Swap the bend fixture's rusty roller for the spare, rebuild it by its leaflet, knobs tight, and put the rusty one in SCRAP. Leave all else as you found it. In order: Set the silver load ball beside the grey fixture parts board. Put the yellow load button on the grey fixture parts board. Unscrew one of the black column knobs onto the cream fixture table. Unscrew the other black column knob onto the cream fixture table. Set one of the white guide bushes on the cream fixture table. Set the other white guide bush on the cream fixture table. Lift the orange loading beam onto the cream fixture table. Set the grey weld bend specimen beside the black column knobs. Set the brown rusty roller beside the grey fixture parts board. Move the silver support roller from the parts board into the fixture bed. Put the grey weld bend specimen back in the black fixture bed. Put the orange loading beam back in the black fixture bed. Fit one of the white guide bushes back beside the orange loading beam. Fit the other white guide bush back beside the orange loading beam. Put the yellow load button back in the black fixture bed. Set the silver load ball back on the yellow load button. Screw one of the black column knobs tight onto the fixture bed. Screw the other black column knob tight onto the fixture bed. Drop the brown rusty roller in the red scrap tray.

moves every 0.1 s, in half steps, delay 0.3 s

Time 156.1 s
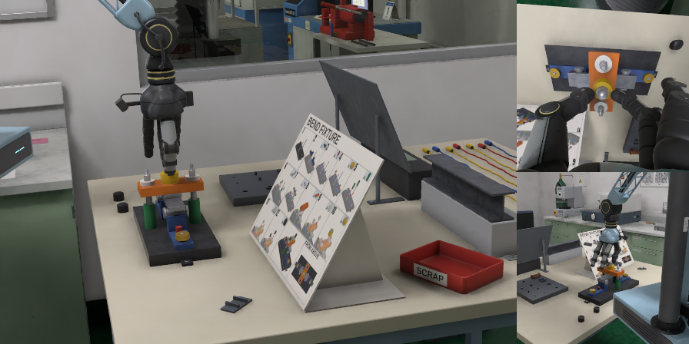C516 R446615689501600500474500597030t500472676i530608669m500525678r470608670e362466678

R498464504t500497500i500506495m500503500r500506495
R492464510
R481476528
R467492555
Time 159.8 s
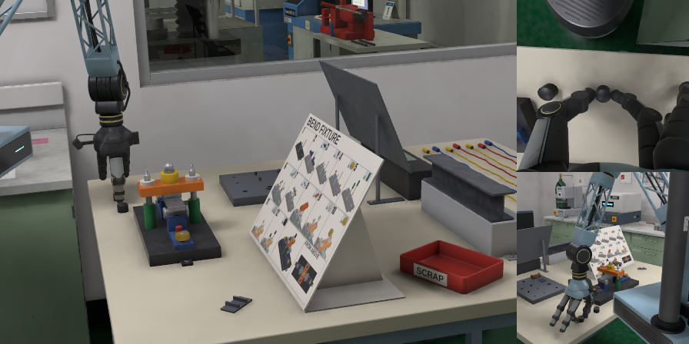C516 R403652760501600499475501597025t500476677i530624657m500524678r470624657e389478714

Ri500492506r500492506
R500500500i500492506r500492506
R500488500i500492506r500492506
R502474499t500513495i500492505r500492505
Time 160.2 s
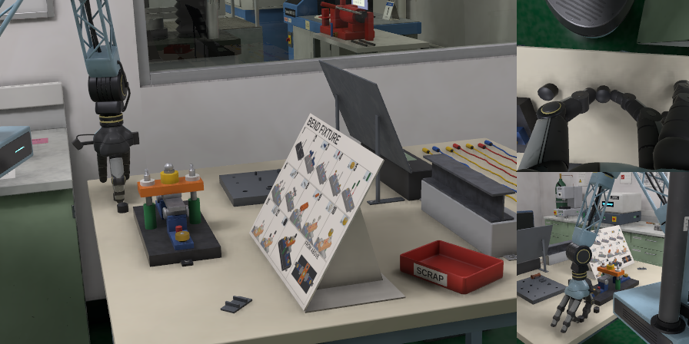C516 R403652760501600499475501597022t500476676i530619662m500521677r470619662e389478714

R506460491i500492505r500492505
R515452482501496502500i500492505r500492505
R533444460501492502500i500492505r500492505e453470440
R551440437500490500500i500492505r500492504e437464449
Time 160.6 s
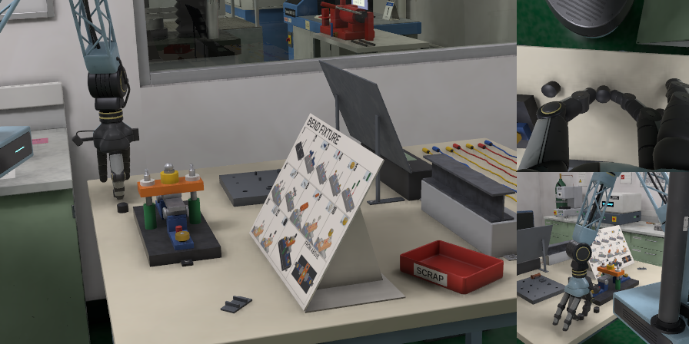C516 R403649760501600499475501597021t500477676i530609669m500521677r470609669e388477712

R559440424500488500500e434464461
R562446422500486500500e441470475
R566448420500486500500i500499500r500496502e448474488
R567450418500484500500e457482484
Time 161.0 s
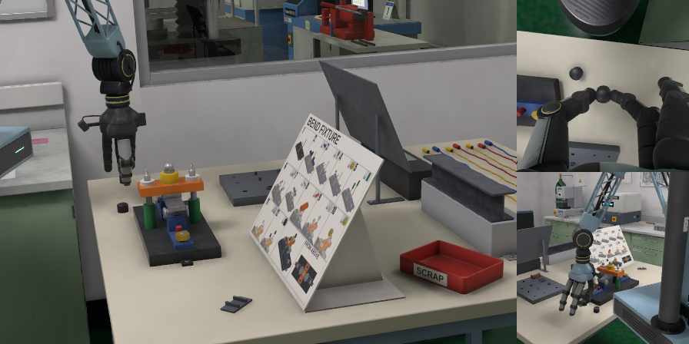C516 R411637750501600500469501595021t500477675i530600674m500521677r470599674e378471701

R572450415500484500500e469490470
R573450409498484501500i500498501e480496461
R573450409497484500500e488498459
R572452411499484498500
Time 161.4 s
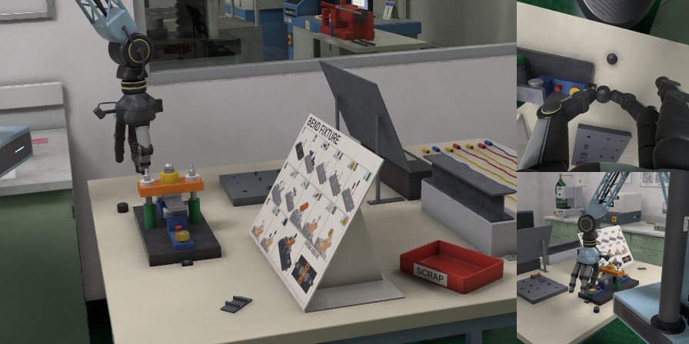C516 R425626733501600501459500591021t500477675i530598675m500521677r470595676e367465696

R573456409499484498500
R575458408500484500500
R571462413498484501500
R566466420499486498500
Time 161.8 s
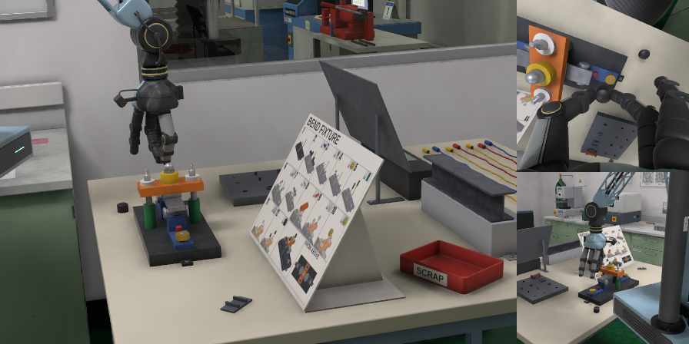C516 R441616714501600501449500586021t500477675i530596676m500521677r470594677e363465687

R551476437499490498500
R535488456499494498500
R520498476497496500500
hold
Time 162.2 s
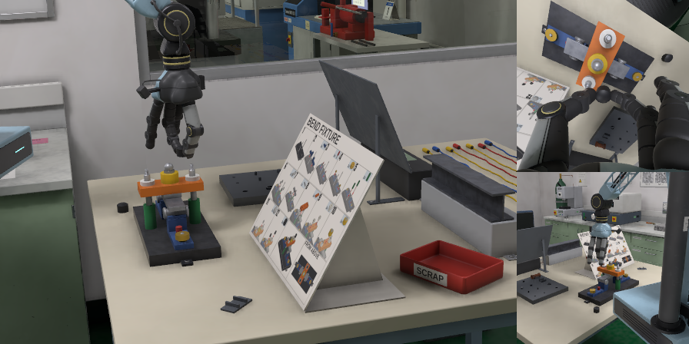C516 R455608697501600501439500580021t500477675i530596676m500521677r470594677e365467678

hold
hold
R500508500
R499518498
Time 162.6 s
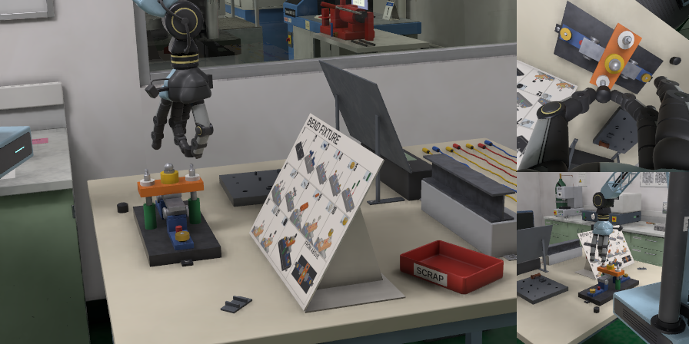C516 R459607692500600500437500578021t500477675i530596676m500521677r470594677e368469675

R499522498
R499520498
R499518498
R499518498500504500500
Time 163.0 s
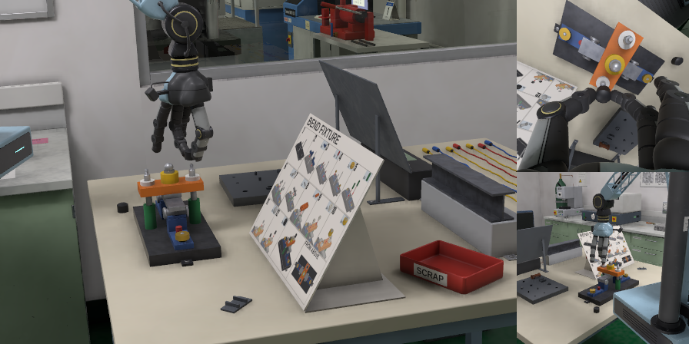C516 R459609692501600500438501578021t500477675i530596676m500521677r470594677e368469675

R499512498500524500500
R500506500500544500500
R500502500500556500500
R498502501500554500500
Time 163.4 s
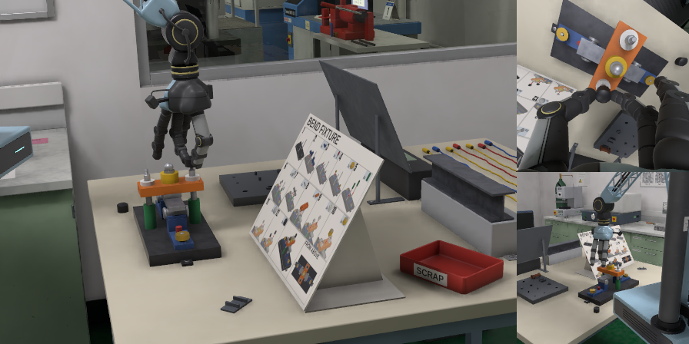C516 R458613692501600500440501580021t500477675i530596676m500521677r470594677e371470674

R498502501500534500500
hold
R500502500500502500500
hold
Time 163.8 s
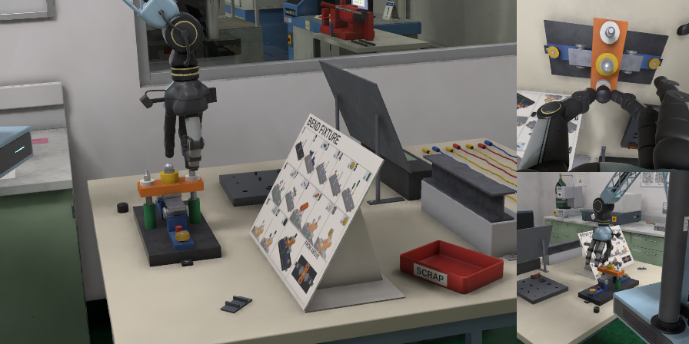C516 R458614692501600500473501596021t500477675i530596676m500522677r470594677e371470678

hold
R498496501
R498492501
hold
hold
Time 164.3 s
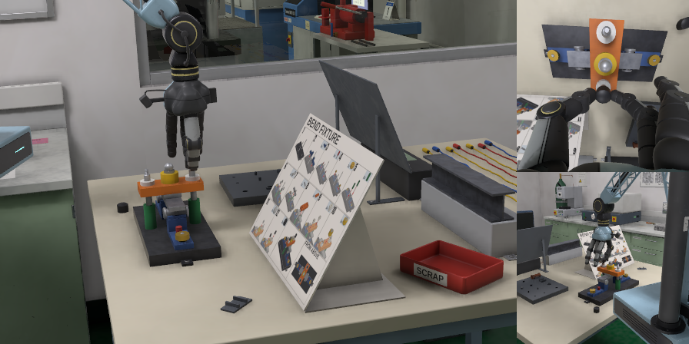C516 R459614692501600500476501597021t500477675i530596676m500522677r470594677e371470679

R500494500
hold
Rt500510497m500485495
Rt500503499m500495498
R498496501t500499500m500500499
R500498500m500501500
R503500498t500499500
R522498487m500501500
R539494482
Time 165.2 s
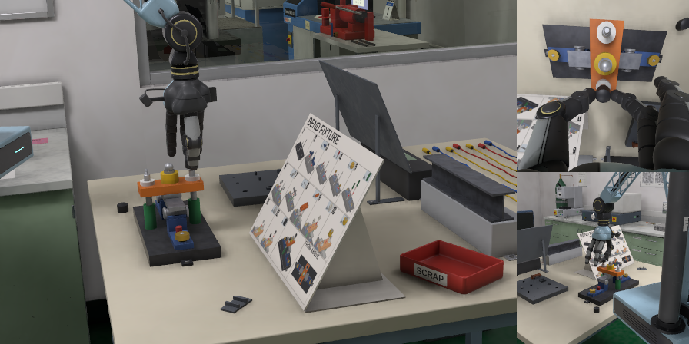C516 R458613692501600500475501597024t500476676i530596676m500523678r470594677e371469679

R523496518
R490500556m500495498
R468498545t500499500i500507496m500497499r500507496
R461500500t500499500i500516491m500499500r500516491
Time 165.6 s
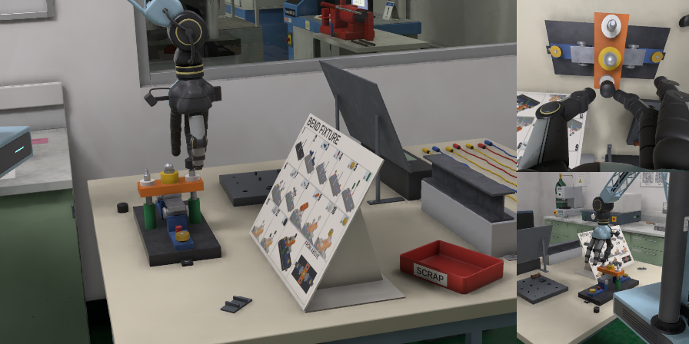C516 R463613690501600500475500597030t500475676i530596676m500529679r470594677e373471677

R446504489t500506498
R444502497t500509497r500511494
R474502474t500511497
R509502440t500513497
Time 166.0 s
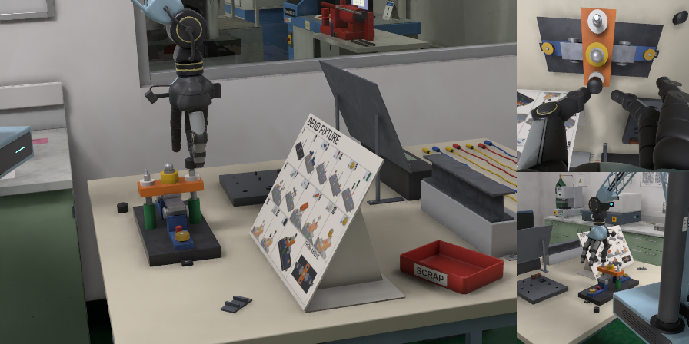C516 R460612696501600499474501597035t500466677i530602673m500524677r470600674e371469680

R531502454i500501499r500501499
R538500495t500501500i500507495r500507495
R550500512t500497501
R551502506m500491498
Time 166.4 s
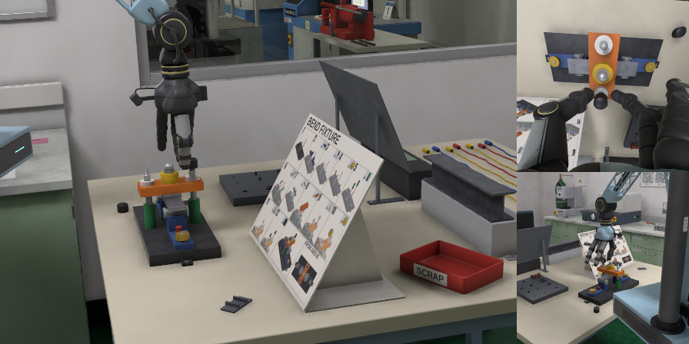C516 R454613690501600499475501597027t500474675i530611668m500525678r470611667e367468679

R521502529i500502498m500489498
R488500562m500488497
R469498546i500502498m500495499r500502499
R462498502i500504497m500501500r500504497
